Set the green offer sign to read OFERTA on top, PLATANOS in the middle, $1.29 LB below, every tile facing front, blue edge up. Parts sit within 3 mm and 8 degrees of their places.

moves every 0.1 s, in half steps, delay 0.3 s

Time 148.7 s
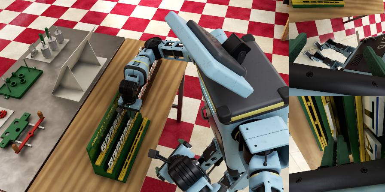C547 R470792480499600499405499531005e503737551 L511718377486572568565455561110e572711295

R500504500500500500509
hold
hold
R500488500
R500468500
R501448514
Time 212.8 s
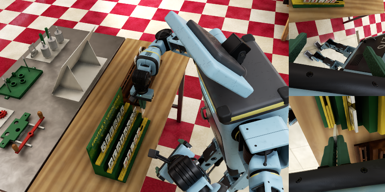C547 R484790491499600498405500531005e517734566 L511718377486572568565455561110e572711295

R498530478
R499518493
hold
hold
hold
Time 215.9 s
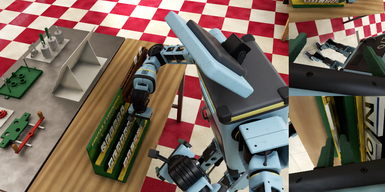C547 R482803475499600498405499531014e507747550 L511718377486572568565455561110e572711295

R533392489502500499540
R541382488502500499540e469446494
R546380484499500498540e464424493
R547380485499500498540e464400493
R544394488499500498540e471402490
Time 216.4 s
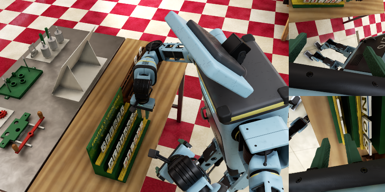C547 R487782474498600499405499530036e504741550 L511718377486572568565455561110e572711295

R537408489500500500538e478410489
R528432490e486434488
R518454493e493460491
R510476497
R504490499
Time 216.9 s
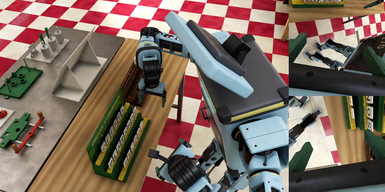C547 R499754471498600499405498530108e496718548 L511718377486572568565455561110e572711295

hold
hold
hold
hold
hold
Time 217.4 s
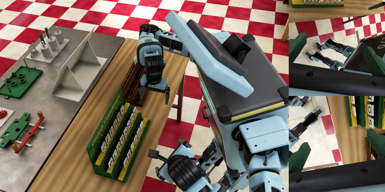C547 R501750471498600499405499530110e495713547 L511718377486572568565455561110e572711295

hold
hold
hold
hold
hold
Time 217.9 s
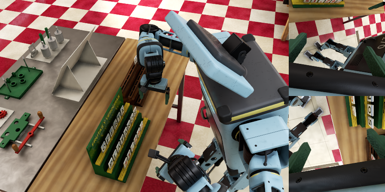C547 R500750471498600499405499530110e495713547 L511718377486572568565455561110e572711295

done
